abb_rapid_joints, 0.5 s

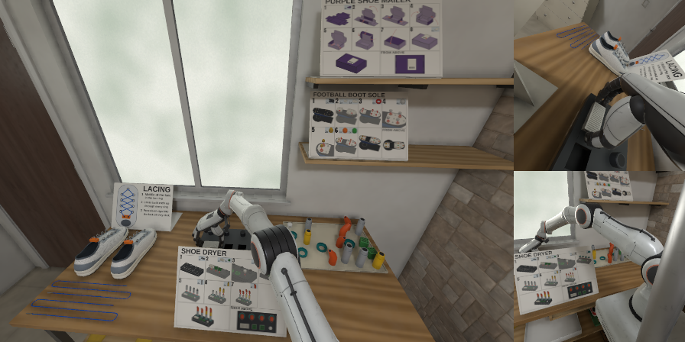R joints -26 64 49 22 68 -103, 690 455 86, -1 0 -100, -2 100 0, 80, tips 21 13 177, 34 115 178, 9 115 178, -15 61 79, -31 59 72. Torso joints 537. Base. Camera 34 166 853, 88 7 -46, 8 -100 0
MoveAbsJ [-26.1,63.6,49.0,22.0,67.5,-102.9], vmax, fine, tool0;
g_MoveTo 80.0;
Set_thumb [21.2,13.4,176.8];
Set_index [33.9,114.6,178.4];
Set_middle [9.2,114.8,177.8];
Set_ring [-14.6,61.0,79.2];
Set_little [-31.2,59.1,72.1];
Set_torso [537.4];
Set_base [0.0,0.0,0.0];

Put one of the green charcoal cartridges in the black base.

MoveAbsJ [-19.9,52.3,64.0,25.1,62.8,-103.2], vmax, fine, tool0;
g_MoveTo 91.9;
Set_thumb [21.2,9.8,176.9];
Set_index [33.9,122.6,178.5];
Set_middle [9.2,122.8,177.8];
Set_ring [-14.4,57.1,90.3];
Set_little [-30.1,56.2,81.6];
Set_base [0.0,-0.1,0.0];
